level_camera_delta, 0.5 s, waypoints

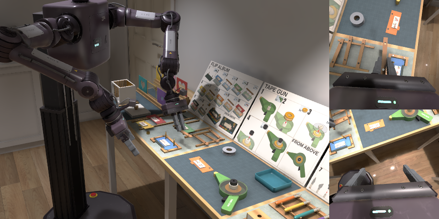R -114 626 1197, 49 86 10, 21 0 -98, 110. L 73 687 1472, 28 87 -41, -83 0 -56, 13. Camera 771, 0 38 93, 100 0 0

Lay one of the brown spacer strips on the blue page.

R500500500500500500500 L433512523500515501497
